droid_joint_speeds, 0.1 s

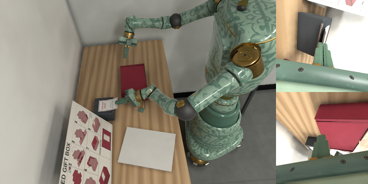R joints 58 16 -31 62 90 -97 -54, 637 -132 150, 23 53 -82, -93 -13 -34, 0. L joints 68 30 -99 82 5 -70 38, 655 191 94, 94 10 -33, 33 3 94, 0. Torso joints 358. Base. Camera 413 914 1099, 10 -62 -78, -99 -6 -8

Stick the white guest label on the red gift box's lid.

[0.05, -0.11, -0.04, -0.13, -0.08, 0.06, -0.02, 1.00, 0.37, 0.21, 0.13, 0.56, 0.69, -0.27, -0.42, 1.00, -0.002, 0.000, 0.000, 0.00]
